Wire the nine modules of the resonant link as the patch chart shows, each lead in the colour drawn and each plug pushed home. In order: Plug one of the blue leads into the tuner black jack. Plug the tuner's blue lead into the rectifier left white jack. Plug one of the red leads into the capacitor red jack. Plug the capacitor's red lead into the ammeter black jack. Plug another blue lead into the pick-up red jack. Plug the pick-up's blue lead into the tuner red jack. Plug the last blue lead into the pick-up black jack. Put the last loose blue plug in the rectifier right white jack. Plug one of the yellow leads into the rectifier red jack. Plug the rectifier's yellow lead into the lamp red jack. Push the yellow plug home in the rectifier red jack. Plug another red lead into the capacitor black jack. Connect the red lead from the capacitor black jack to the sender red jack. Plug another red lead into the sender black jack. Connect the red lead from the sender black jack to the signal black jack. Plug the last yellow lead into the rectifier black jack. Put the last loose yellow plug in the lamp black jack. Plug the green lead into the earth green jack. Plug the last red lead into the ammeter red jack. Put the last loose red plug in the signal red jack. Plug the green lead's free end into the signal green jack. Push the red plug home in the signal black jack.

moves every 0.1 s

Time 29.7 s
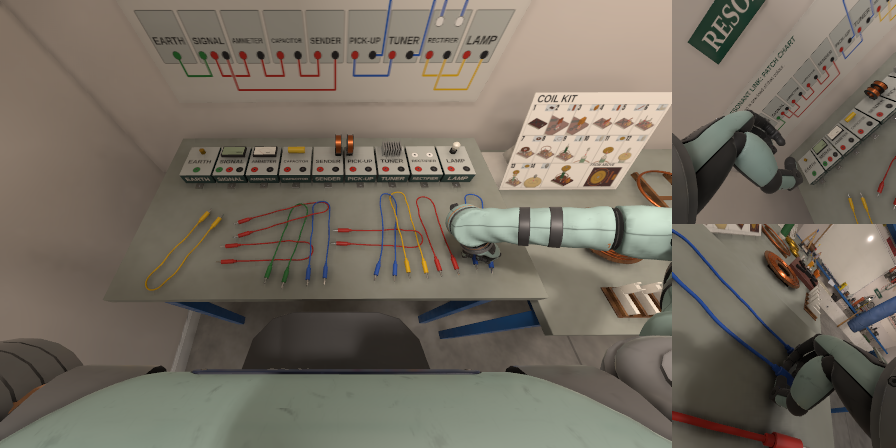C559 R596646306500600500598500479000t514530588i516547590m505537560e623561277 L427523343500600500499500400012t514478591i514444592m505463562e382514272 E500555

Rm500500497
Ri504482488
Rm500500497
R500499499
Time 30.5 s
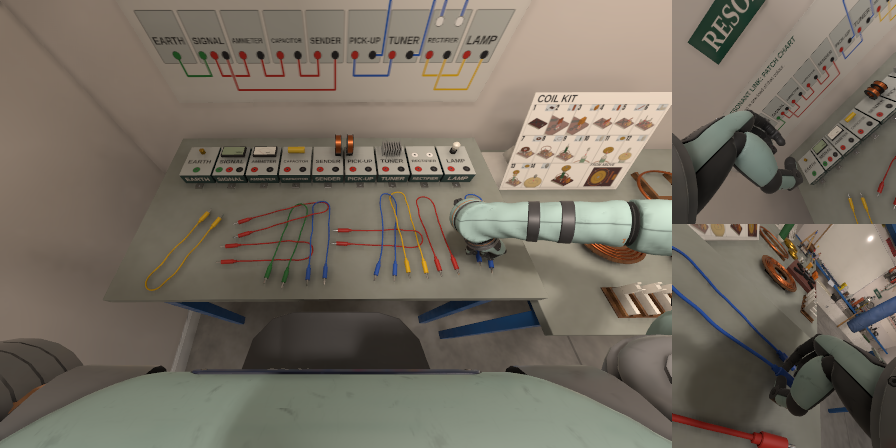C559 R596639306500600500598500479000t515530589i516547591m506537554e624558277 L427523343500600500499500400012t514478591i514444592m505463562e382514272 E500555

R498465509505499500500m500501499
R497462516508498500500
R495460523512497500500
R493460528515496501500
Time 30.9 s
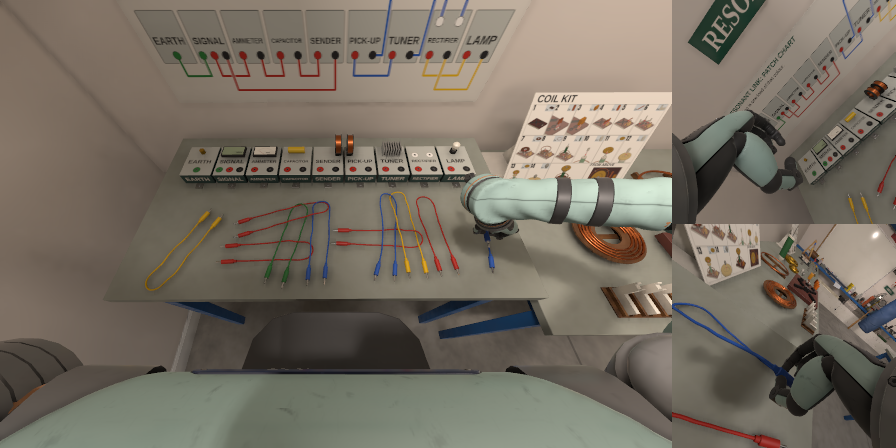C559 R594623316499599515599503483000t515530589i516547591m506538553e625548276 L427523343500600500499500400012t514478591i514444592m505463562e382514272 E500555

R493460530516496501500
R493461530516496500500
R490464527516496500500
R486468523517495500500
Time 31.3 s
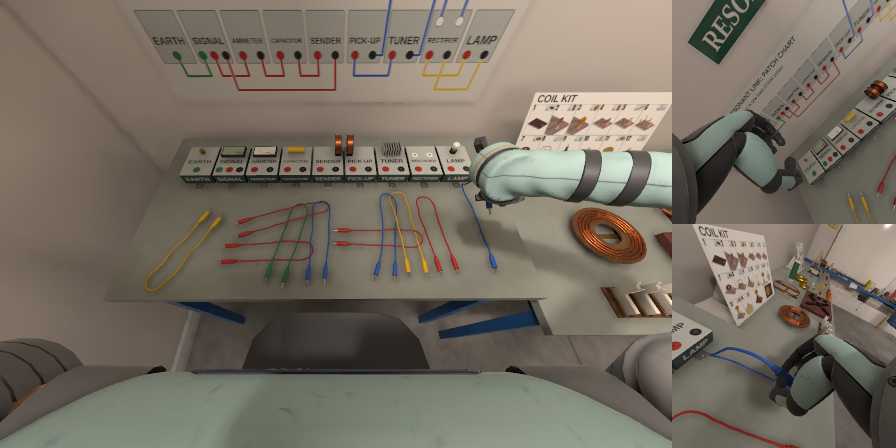C559 R590607329497592539599507491000t515530589i516547591m506538553e625542276 L427523343500600500499500400012t514478591i514444592m505463562e382514272 E500555

R482474518518495500500
R480479514519496501500
R478482513519495501500
R477487514518495501500
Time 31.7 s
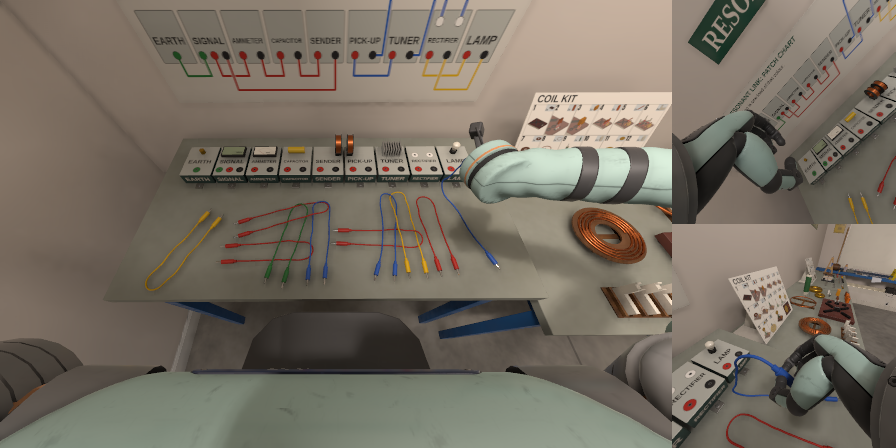C559 R582598336494580560600508499000t515530589i516547591m506538553e623542279 L427523343500600500499500400012t514478591i514444592m505463562e382514272 E500555

R477496521518496501500
R476505528517496500500
R476514534517496500500
R476519537517495501500
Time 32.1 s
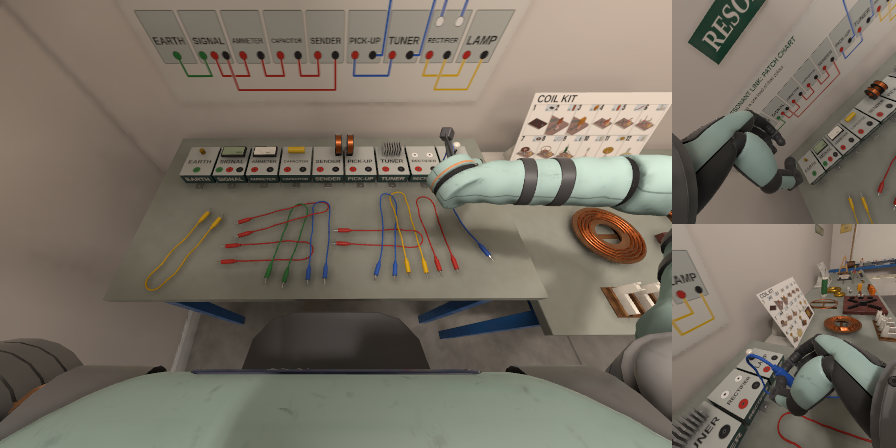C559 R570601352489560579599508508000t515530589i516547591m506538553e617551287 L427523343500600500499500400012t514478591i514444592m505463562e382514272 E500555

R477521537517495501500
R478519536518495500500
R480516532518495500500
R483513528518495501500
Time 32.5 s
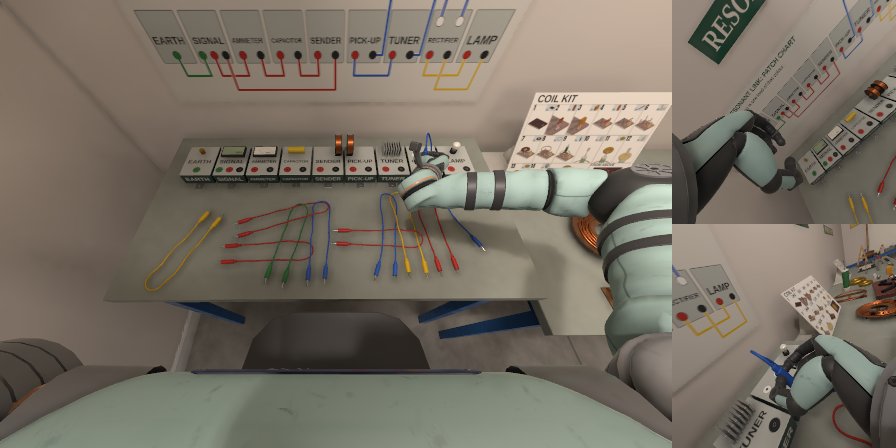C559 R561608368483537591598505517000t515530589i516547591m506538553e606563295 L427523343500600500499500400012t514478591i514444592m505463562e382514271 E500555

R486512525517495501500
R488513522516495501500
R492516518513496500500
R496520515509498500500
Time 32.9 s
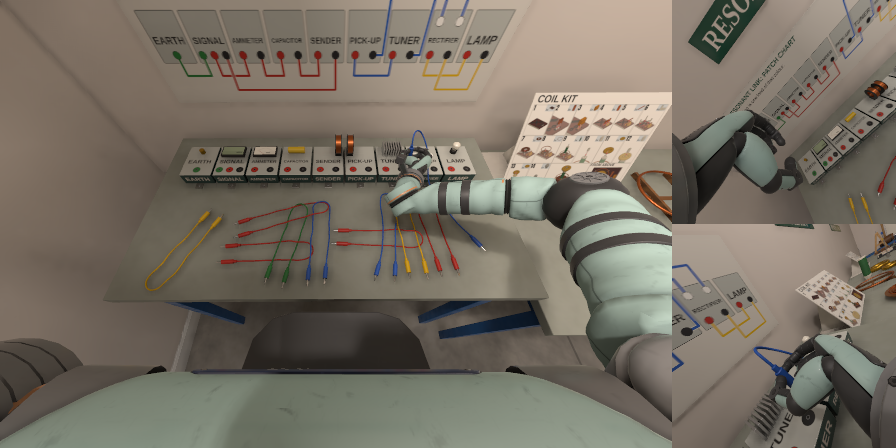C559 R556614378477517596597501523000t515530589i516547591m506538553e597571299 L427523343500600500499500400012t514478591i514444592m505463562e382514271 E500555

R499522511506499500500
R500522508504499500500
R501517506502499500500
R502511503501499500500
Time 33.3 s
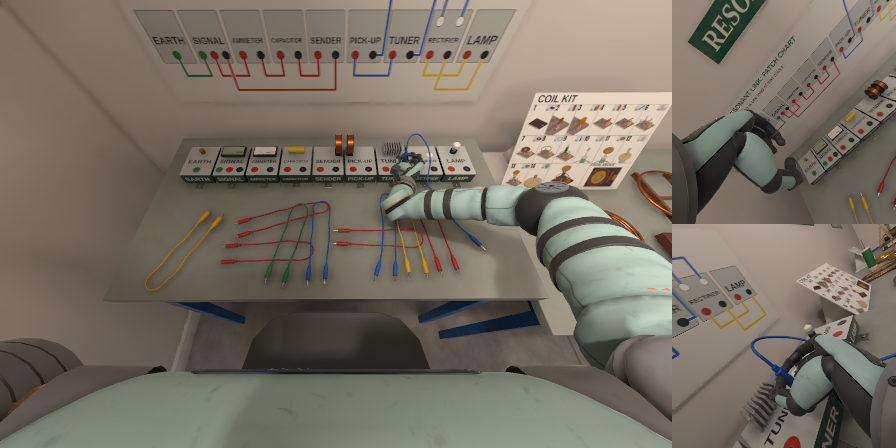C559 R555622382475511596597500525000t515530589i516547591m506538553e590577299 L427523343500600500499500400012t514478591i514444592m505463562e382514271 E500555

R502505500t504518490i505482486m500500499
R501501499
hold
hold
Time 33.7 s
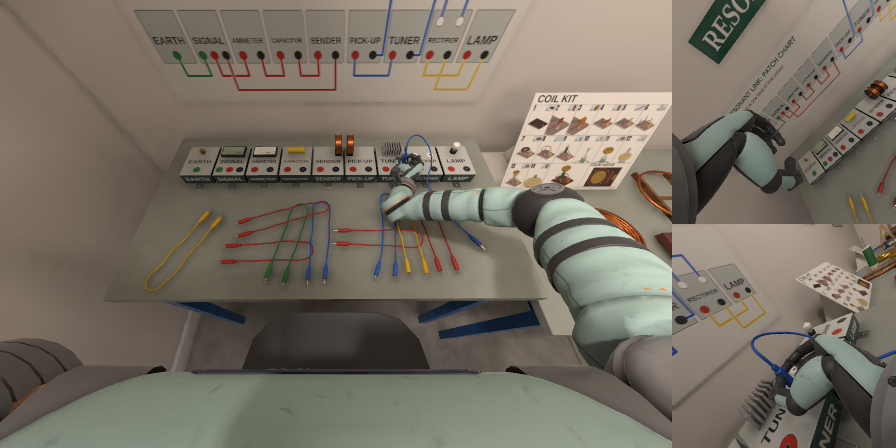C559 R555624382475511596597499525000t515530589i516547591m506538552e589578299 L427523343500600500499500400012t514478591i514444592m505463562e382514271 E500555

hold
hold
hold
R502498499
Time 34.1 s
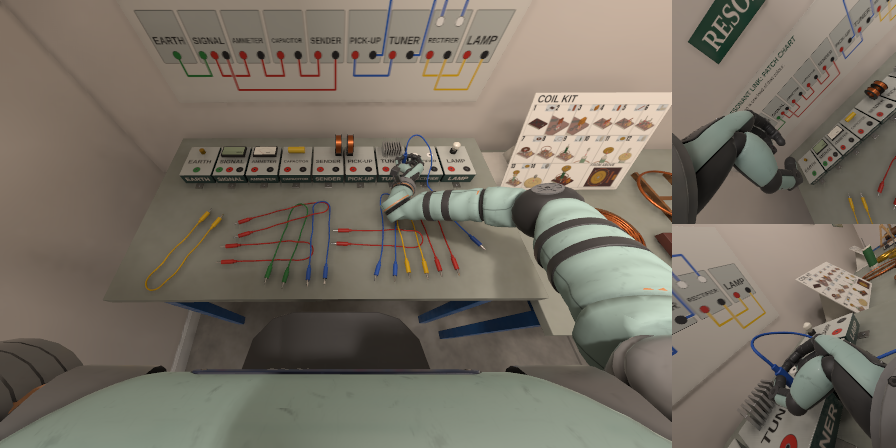C559 R556624382475511596597499525000t515530589i516547591m506538552e589578299 L427523343500600500499500400012t514478591i514444592m505463562e382514271 E500555

hold
hold
hold
R499502499
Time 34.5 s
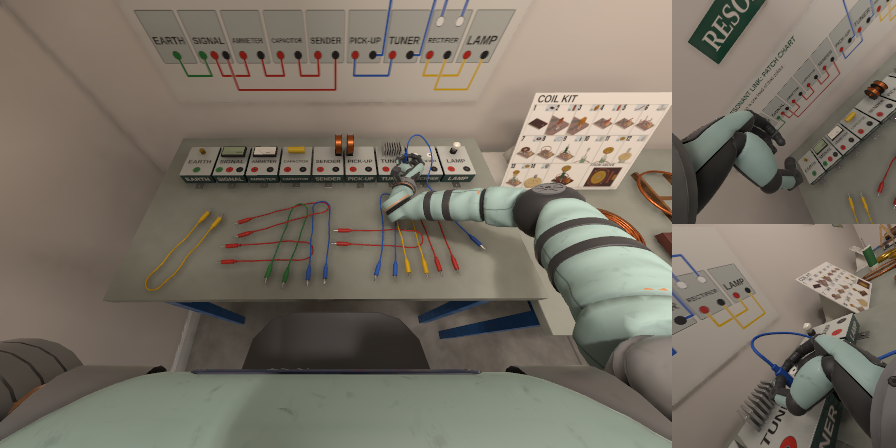C559 R556624382475511596597499525000t515530589i516547591m506538552e589578299 L427523343500600500499500400012t514478591i514444592m505463562e382514271 E500555

R498505499
R498506499
R499506499
R499506499
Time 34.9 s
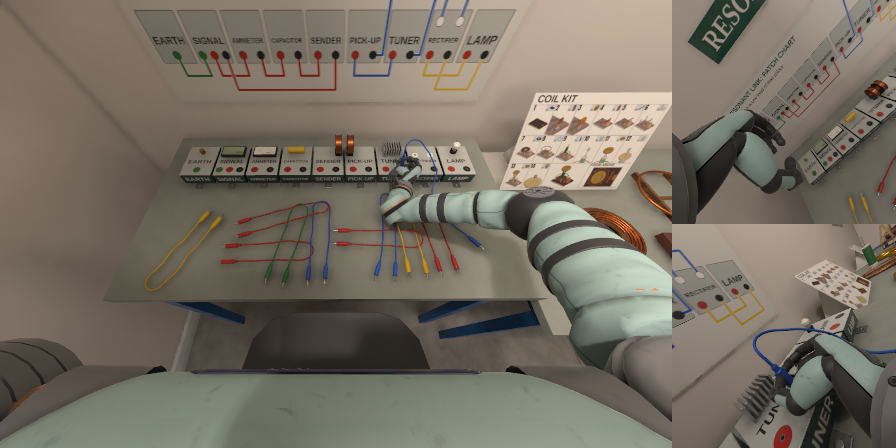C559 R555627383475511596597499525000t515530589i516547591m506538552e587580299 L427523343500600500499500400012t514478591i514444592m505463562e382514271 E500555

R500504499
R501502498
hold
hold
